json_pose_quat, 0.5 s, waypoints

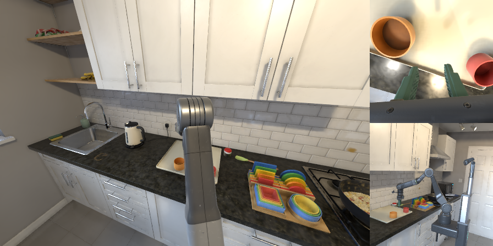R 575 166 152, 0 0 -100, 39 -92 0, 39. Base. Camera -79 26 691, 88 25 -40, 27 -96 0
{"arm": {"position": [0.575, 0.166, 0.152], "rotation": [0.002, 0.980, 0.197, 0.001], "gripper": 0.039}, "base": [0.000, 0.000, 0.000]}

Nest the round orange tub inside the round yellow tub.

{"arm": {"position": [0.590, 0.254, 0.142], "rotation": [0.001, 0.974, 0.224, 0.001]}}
